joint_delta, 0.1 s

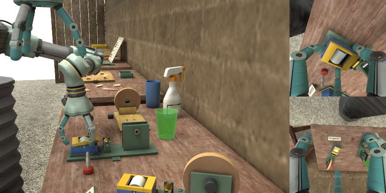R joints 116 24 -86 97 -109 127 122, 445 -78 374, 0 0 -100, 0 100 0, 142, tips 0 -82 147, 71 41 147, -71 41 147. L joints 66 50 -81 133 -151 116 130, 368 218 58, 7 4 -100, 2 100 4, 88, tips 0 52 147, 45 -26 146, -45 -26 147. Torso joints 429. Base. Camera 826 -624 420, -27 94 -23, 96 28 0

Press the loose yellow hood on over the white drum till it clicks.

L500500500500500499500499t500500500i501499500m500500500 B500500500
